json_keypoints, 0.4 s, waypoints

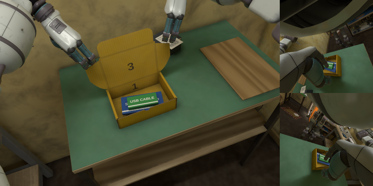R 840 -50 236, 7 18 -98, -92 39 1, 33, tips 22 32 153, 30 85 155, 6 85 154. L 793 284 236, 13 -16 -98, 77 64 0, 33, tips 22 -31 153, 30 -84 155, 6 -85 154. Base. Camera 197 147 710, 64 -5 -77, -20 -97 -10
{"right": {"points": [831.4, -72.2, 353.9, 864.2, -60.4, 236.1, 815.6, -39.7, 236.4], "thumb": [21.6, 31.5, 153.0], "index": [30.2, 84.7, 154.7], "middle": [5.8, 84.8, 154.1]}, "left": {"points": [777.1, 303.2, 352.9, 813.3, 301.0, 235.5, 772.6, 267.2, 235.5], "thumb": [21.6, -31.0, 153.0], "index": [29.7, -84.0, 154.5], "middle": [6.0, -84.6, 154.2]}, "base": [0.0, 0.0, 0.000]}

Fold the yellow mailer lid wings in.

{"right": {"points": [829.3, -65.9, 322.8, 859.6, -53.0, 205.0, 816.2, -34.6, 205.3], "thumb": [21.6, 34.5, 152.5], "index": [30.2, 82.2, 154.2], "middle": [5.8, 84.9, 154.1]}, "left": {"points": [772.5, 287.7, 322.1, 806.5, 283.7, 204.7, 770.1, 253.4, 204.7], "thumb": [21.6, -34.0, 152.5], "index": [29.7, -82.0, 154.0], "middle": [6.0, -84.8, 153.9]}}
